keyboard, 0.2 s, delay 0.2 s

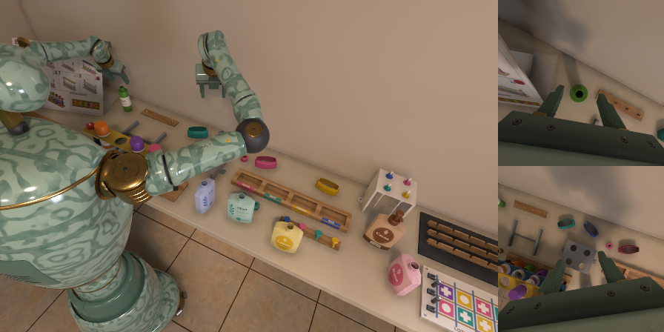R -82 569 847, -4 95 30, 99 1 12, 62. L -541 734 1152, 7 91 40, 98 0 -18, 62. Base. Camera 902, 6 74 67, 100 -8 0

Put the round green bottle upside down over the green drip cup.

L> d1 f14
